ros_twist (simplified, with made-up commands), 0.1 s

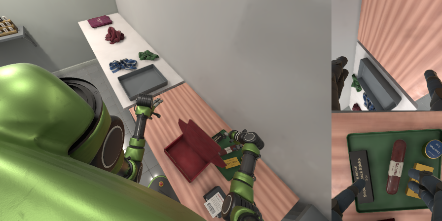R 594 -173 128, 14 -9 -99, -37 -93 3, 72, tips 0 -45 146, 12 44 147, -12 44 147. L 476 369 252, 66 6 -75, -75 7 -66, 126, tips 0 75 145, 12 -74 147, -12 -74 147. Base. Camera 92 38 1005, 46 30 -84, 54 -84 0

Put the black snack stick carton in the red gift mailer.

right_twist: {linear: {x: 0.004, y: 0.189, z: -0.138}, angular: {x: 0.14, y: 0.37, z: 0.12}}
right_gripper: {position: 0.064}
right_thumb: {thumb_x: 0.000, thumb_y: 0.000, thumb_z: 0.000}
right_index: {index_x: 0.000, index_y: -0.010, index_z: 0.000}
right_middle: {middle_x: 0.000, middle_y: -0.010, middle_z: 0.000}
left_twist: {linear: {x: 0.000, y: 0.000, z: 0.000}, angular: {x: 0.00, y: 0.00, z: 0.00}}
left_gripper: {position: 0.126}
left_thumb: {thumb_x: 0.000, thumb_y: 0.000, thumb_z: 0.000}
left_index: {index_x: 0.000, index_y: 0.000, index_z: 0.000}
left_middle: {middle_x: 0.000, middle_y: 0.000, middle_z: 0.000}
cmd_vel: {linear: {x: 0.000, y: 0.000}, angular: {z: 0.00}}
